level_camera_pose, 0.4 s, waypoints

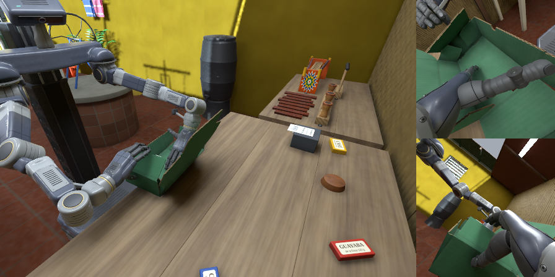R -241 449 546, 33 59 73, 24 -81 54, 93, tips 16 -7 124, 21 99 125, 4 103 125, -12 103 122, -28 100 105. L -99 547 702, 11 98 14, 55 -17 82, 96, tips 122 -1 31, 27 -144 96, 4 -156 99, -18 -145 97, -39 -123 85. Base. Camera 1334, 1 53 85, 100 -1 0
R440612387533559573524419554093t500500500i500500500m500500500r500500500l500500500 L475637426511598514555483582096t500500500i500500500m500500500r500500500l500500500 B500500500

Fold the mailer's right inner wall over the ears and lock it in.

R440615386532561572525421556072t499503500i500483500m500479500r500479500l500486505 L476639427513597520552476582096t500500499i500499500m497515515r500499499
